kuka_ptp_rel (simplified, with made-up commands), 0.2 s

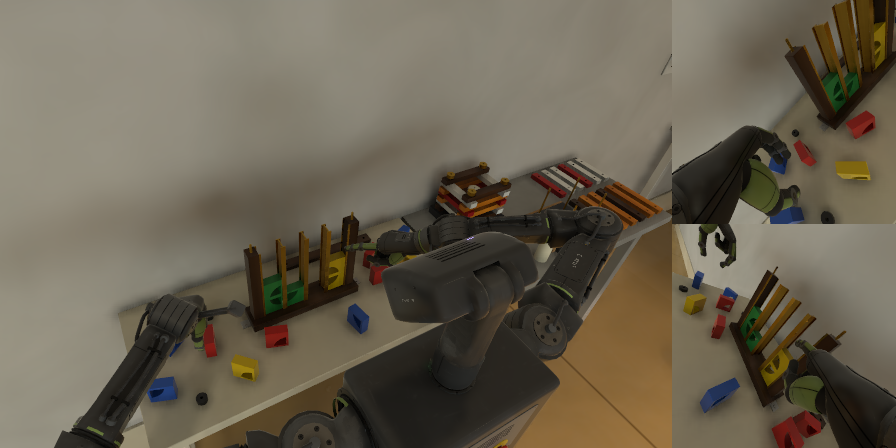R joints 116 72 -118 134 67 -37 37, 414 -167 914, 17 16 -97, 76 61 23, 0, tips 28 84 87, 27 143 97, 6 40 64, -10 38 59, -21 38 54. L joints 100 81 -89 128 77 -66 36, 415 288 929, -1 -1 -100, -97 25 0, 38, tips 15 -20 124, 24 -73 125, 6 -73 125, -10 -40 66, -22 -39 59. Torso joints 317. Base. Camera -190 346 1736, 64 -40 -66, -49 -87 5

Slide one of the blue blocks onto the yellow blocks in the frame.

R: PTP_REL {A1 -0.53, A2 -0.64, A3 1.28, A4 1.10, A5 -5.43, A6 -1.69, A7 6.47}
L: PTP_REL {A1 -3.27, A2 6.05, A3 -1.02, A4 -2.80, A5 1.55, A6 5.29, A7 -9.93}
L: GRIP(38.2)
